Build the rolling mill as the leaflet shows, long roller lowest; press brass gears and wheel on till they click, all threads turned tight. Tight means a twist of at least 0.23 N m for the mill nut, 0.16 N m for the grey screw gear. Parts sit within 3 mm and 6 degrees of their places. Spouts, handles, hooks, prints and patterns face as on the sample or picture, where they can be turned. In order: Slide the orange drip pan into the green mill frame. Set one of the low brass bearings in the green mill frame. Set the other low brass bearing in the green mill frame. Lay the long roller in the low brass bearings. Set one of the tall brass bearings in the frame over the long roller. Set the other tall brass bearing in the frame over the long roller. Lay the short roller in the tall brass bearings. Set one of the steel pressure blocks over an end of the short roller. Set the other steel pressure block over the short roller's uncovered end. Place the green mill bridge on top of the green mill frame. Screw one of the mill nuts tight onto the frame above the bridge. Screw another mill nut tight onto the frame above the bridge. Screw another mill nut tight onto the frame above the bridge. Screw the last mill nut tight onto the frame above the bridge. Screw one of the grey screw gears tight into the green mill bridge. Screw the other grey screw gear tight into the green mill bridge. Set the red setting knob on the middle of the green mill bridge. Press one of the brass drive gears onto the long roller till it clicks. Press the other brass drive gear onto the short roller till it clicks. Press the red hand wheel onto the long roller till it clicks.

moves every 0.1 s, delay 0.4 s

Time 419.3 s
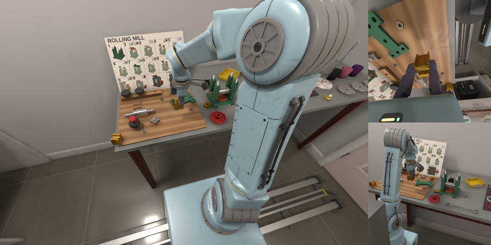C550 R499604365500600499513499401029e532517299

R546483531500534500500
R549487532500535500500
R548491532500534500500
R548494532501533499500
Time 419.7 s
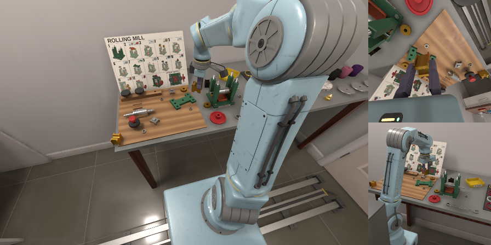C550 R519592378500600499461499408029e536518301

R546498530501531499500
R541502527500525500500
R533506522500517500500
R522506514500509500500
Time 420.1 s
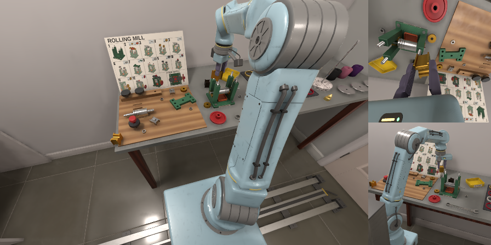C550 R540586391500600499420499440029e541522311

R514506508
R506504504
R501500502501500499500
hold
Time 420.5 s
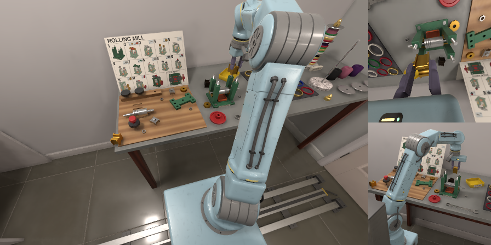C550 R558587403500600499403500474029e546528323

hold
R500503498
R500507497e504499497
R500511498
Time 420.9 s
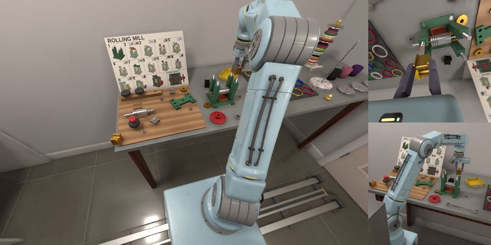C550 R562589405500600499403500477029e548530326

R500514499500500501500
R499513499
R500509499
R500506500
